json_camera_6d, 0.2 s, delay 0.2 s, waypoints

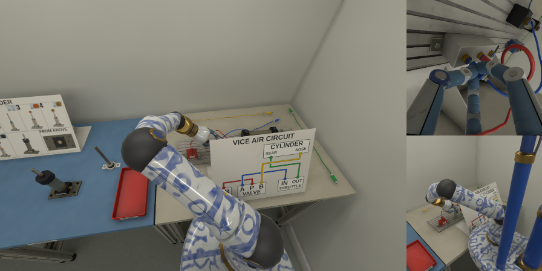R 69 45 802, 72 42 55, 69 -45 -57, 1, tips 0 -2 144, 11 5 145, -11 4 146. Base. Head -8 50. Camera 735, 0 -64 -76
{"arm": {"position": [0.069, 0.045, 0.802], "rotation": [-0.006, -0.789, 0.615, 0.689, -0.449, -0.569], "gripper": 0.001, "thumb": [0.000, -0.002, 0.144], "index": [0.011, 0.005, 0.145], "middle": [-0.011, 0.004, 0.146]}, "base": [0.000, 0.000, 0.000], "head": [-0.140, 0.871]}

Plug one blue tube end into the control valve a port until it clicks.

{"arm": {"position": [0.068, 0.047, 0.806], "rotation": [-0.007, -0.789, 0.614, 0.689, -0.449, -0.569], "gripper": 0.002, "thumb": [0.000, 0.007, 0.138], "index": [-0.007, -0.004, 0.134], "middle": [0.008, -0.005, 0.134]}, "base": [0.000, 0.000, 0.001], "head": [-0.140, 0.870]}
